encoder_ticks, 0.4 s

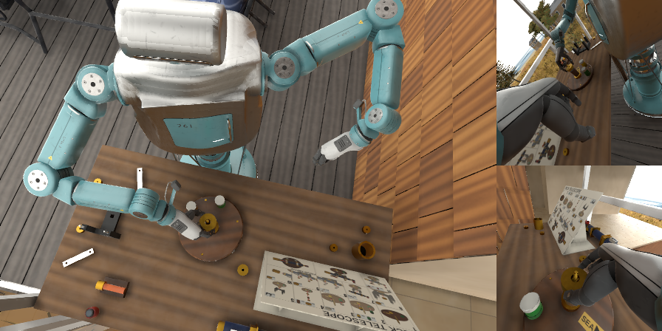R joints 61 43 -78 121 49 -46 64, 398 -11 125, -25 48 -84, 89 45 -1, 31, tips 16 16 124, 15 80 125, 6 45 63. L joints 70 118 -73 131 130 -60 -69, 253 380 228, 0 0 -100, -35 94 0, 33, tips 15 -14 124, 15 -80 125, 6 -44 74. Torso joints 322. Base. Camera 577 82 1122, -34 6 -94, 10 99 2
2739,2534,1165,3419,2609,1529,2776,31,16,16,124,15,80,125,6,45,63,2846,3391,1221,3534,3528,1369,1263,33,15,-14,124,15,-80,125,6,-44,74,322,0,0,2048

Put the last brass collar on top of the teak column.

2726,2533,1160,3409,2597,1541,2771,16,17,36,120,17,59,122,7,46,63,2846,3391,1221,3534,3529,1370,1263,33,15,-14,124,16,-80,125,6,-44,74,322,0,0,2048
